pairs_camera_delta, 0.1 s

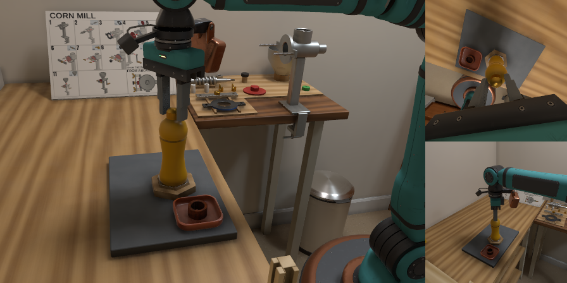R -74 -58 688, -4 89 45, -76 -32 56, 36. Camera 454, 4 -89 -45

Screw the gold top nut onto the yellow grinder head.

position x=+0 y=+0 z=+0 rotation rx=+1.6 ry=-29.1 rz=-14.3
